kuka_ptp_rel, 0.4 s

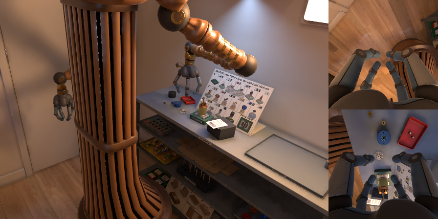R joints 28 61 -101 112 59 -92 133, 496 28 941, -1 0 -100, 70 -72 0, 77, tips 0 -49 179, 48 0 179, 0 49 179, -49 0 179. L joints 44 44 127 102 -35 -76 20, -115 559 701, 0 0 -100, 99 17 0, 30, tips 0 25 179, 24 0 179, 0 -25 179, -25 0 179. Torso joints 483. Base. Camera -652 -1023 1589, 60 66 -45, 76 -65 5

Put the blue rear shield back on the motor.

R: PTP_REL {A1 -9.03, A2 -3.40, A3 0.72, A4 -9.98, A5 -2.95, A6 3.73, A7 0.32}
R: GRIP(77.2)
L: PTP_REL {A1 -0.01, A2 -0.03, A3 0.06, A4 -0.01, A5 0.08, A6 0.03, A7 -0.05}
L: GRIP(30.3)
